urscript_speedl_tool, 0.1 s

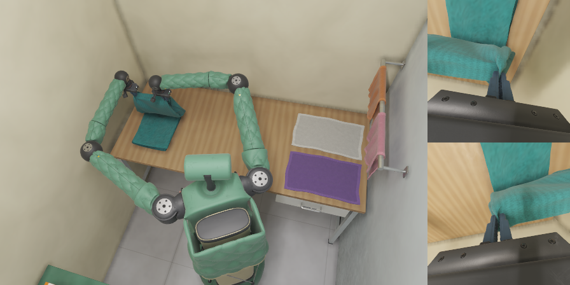R -467 1570 1358, 6 98 21, -96 0 28, 7. L -685 1570 1417, 6 98 21, -96 0 28, 4. Base. Camera 2698, -8 84 54, 100 10 0

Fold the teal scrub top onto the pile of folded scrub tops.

speedl(in_tool([0.076, -0.001, 0.041, 0.00, 0.00, 0.00]), a=5) # right
rq_move(238) # right
speedl(in_tool([0.070, 0.003, 0.039, 0.00, 0.00, 0.00]), a=5) # left
rq_move(254) # left
set_base([0.000, 0.000, 0.00])
